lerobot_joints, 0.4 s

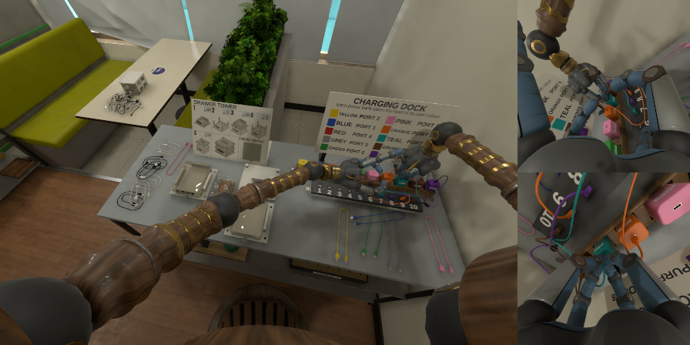R joints 74 72 -98 73 67 -74 13, 658 -696 99, 6 -11 -99, 98 -16 8, 1, tips 0 -10 179, 13 0 180, 0 11 179, -12 -1 180. L joints -17 43 -58 51 140 -38 -17, 575 -505 209, -10 -99 0, -99 10 0, 39, tips 0 30 163, 146 0 157, 0 -29 163, -146 0 158. Torso joints 509. Base. Head 0 54. Camera 108 -4 884, 59 0 -81, 0 -100 0
{"right_j1.pos": 74.3, "right_j2.pos": 71.7, "right_j3.pos": -97.7, "right_j4.pos": 73.4, "right_j5.pos": 67.3, "right_j6.pos": -74.4, "right_j7.pos": 13.0, "right_grip.pos": 0, "right_thumb_x.pos": 0.0, "right_thumb_y.pos": -9.6, "right_thumb_z.pos": 179.1, "right_index_x.pos": 13.1, "right_index_y.pos": 0.5, "right_index_z.pos": 180.0, "right_middle_x.pos": -0.5, "right_middle_y.pos": 10.5, "right_middle_z.pos": 179.0, "right_ring_x.pos": -11.8, "right_ring_y.pos": -0.7, "right_ring_z.pos": 180.3, "left_j1.pos": -17.3, "left_j2.pos": 43.2, "left_j3.pos": -58.1, "left_j4.pos": 51.2, "left_j5.pos": 139.9, "left_j6.pos": -37.7, "left_j7.pos": -17.1, "left_grip.pos": 20, "left_thumb_x.pos": 0.0, "left_thumb_y.pos": 29.6, "left_thumb_z.pos": 163.2, "left_index_x.pos": 146.0, "left_index_y.pos": 0.1, "left_index_z.pos": 157.3, "left_middle_x.pos": -0.1, "left_middle_y.pos": -29.5, "left_middle_z.pos": 163.1, "left_ring_x.pos": -145.6, "left_ring_y.pos": -0.3, "left_ring_z.pos": 158.0, "t1.pos": 509.2, "forward.pos": 0.0, "left.pos": 0.0, "turn_left.pos": 0.0, "pan.pos": -0.1, "tilt.pos": 54.0}

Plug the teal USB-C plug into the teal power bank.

{"right_j1.pos": 74.2, "right_j2.pos": 71.5, "right_j3.pos": -97.7, "right_j4.pos": 73.4, "right_j5.pos": 67.2, "right_j6.pos": -74.4, "right_j7.pos": 13.1, "right_grip.pos": 0, "right_thumb_x.pos": 0.0, "right_thumb_y.pos": 1.1, "right_thumb_z.pos": 173.0, "right_index_x.pos": -5.3, "right_index_y.pos": 0.4, "right_index_z.pos": 169.5, "right_middle_x.pos": 0.0, "right_middle_y.pos": -6.1, "right_middle_z.pos": 169.2, "right_ring_x.pos": 7.3, "right_ring_y.pos": -0.5, "right_ring_z.pos": 169.2, "left_j1.pos": -17.4, "left_j2.pos": 43.3, "left_j3.pos": -58.1, "left_j4.pos": 51.2, "left_j5.pos": 139.9, "left_j6.pos": -37.6, "left_j7.pos": -17.0, "left_grip.pos": 20, "left_thumb_x.pos": 0.0, "left_thumb_y.pos": 29.5, "left_thumb_z.pos": 163.1, "left_index_x.pos": 146.5, "left_index_y.pos": 0.1, "left_index_z.pos": 156.6, "left_middle_x.pos": -0.1, "left_middle_y.pos": -29.6, "left_middle_z.pos": 163.0, "left_ring_x.pos": -145.9, "left_ring_y.pos": -0.4, "left_ring_z.pos": 157.8, "t1.pos": 508.7, "forward.pos": 0.0, "left.pos": 0.0, "turn_left.pos": 0.0, "pan.pos": -0.1, "tilt.pos": 54.0}
